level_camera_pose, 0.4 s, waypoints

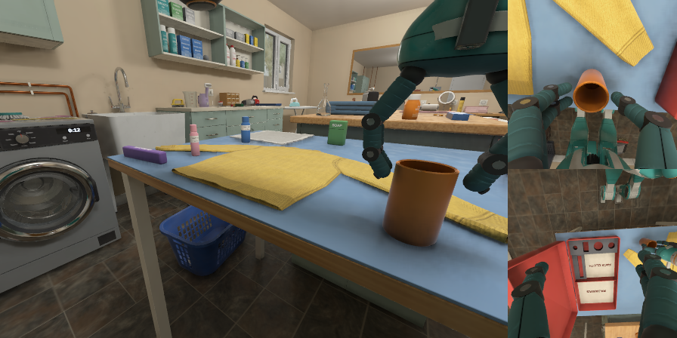R 363 -246 -42, 0 100 0, -79 0 62, 126, tips 0 -75 146, 12 74 147, -12 74 147. L 175 63 194, -1 100 0, 80 1 -60, 56, tips 0 36 145, 12 -37 146, -12 -37 146. Base. Head 38 18. Camera 141, 0 31 95, 100 0 0
R591439240500600500421500562126t500500500i500500500m500500500 L544516299499600500580501440056t500500500i500500500m500500500 B500500500 E500500

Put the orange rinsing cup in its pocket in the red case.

L544520298499600500580501440064t500505500i500497500m500497500
